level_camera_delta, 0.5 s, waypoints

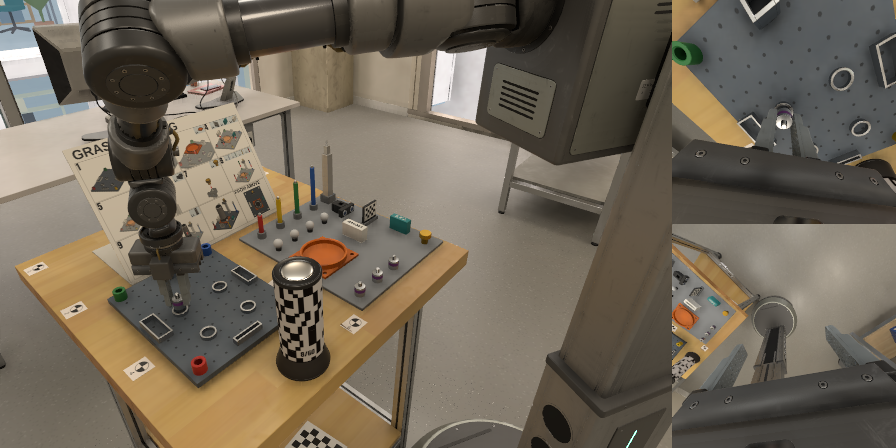R 500 112 986, 0 100 0, 94 0 34, 110. L -300 550 633, 0 100 0, 100 0 6, 20. Base. Camera 601, -1 53 85, 100 1 0

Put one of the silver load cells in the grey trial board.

R500500500500500500500 L499513499500500499480 B500500500
